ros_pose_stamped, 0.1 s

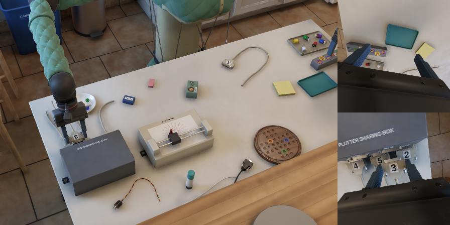R 654 -868 64, 34 -1 -94, -2 -100 0, 54. L 781 216 201, 0 0 -100, 0 -100 0, 110. Camera 1605 -1053 1283, -57 33 -75, 46 89 5
right_pose: {position: {x: 0.6545, y: -0.8682, z: 0.0643}, orientation: {x: 0.984, y: -0.011, z: 0.175, w: 0.001}}
right_gripper: {position: 0.0539}
left_pose: {position: {x: 0.7810, y: 0.2162, z: 0.2006}, orientation: {x: -1.000, y: 0.000, z: 0.001, w: 0.001}}
left_gripper: {position: 0.1100}

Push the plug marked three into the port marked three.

right_pose: {position: {x: 0.6603, y: -0.8681, z: 0.0641}, orientation: {x: 0.985, y: -0.007, z: 0.175, w: 0.000}}
right_gripper: {position: 0.0439}
left_pose: {position: {x: 0.7810, y: 0.2161, z: 0.2005}, orientation: {x: -1.000, y: -0.001, z: 0.002, w: 0.001}}
